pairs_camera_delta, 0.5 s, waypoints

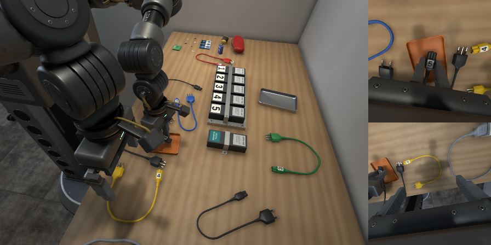R -124 87 406, -1 66 75, -19 73 -65, 110. L -67 49 677, 9 70 71, -50 65 -58, 20. Camera 581, 1 -66 -75

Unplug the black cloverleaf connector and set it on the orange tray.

R: position x=+0 y=+0 z=+0 rotation rx=+0.0 ry=-0.1 rz=+0.1 | L: position x=+1 y=+13 z=+16 grip=-20
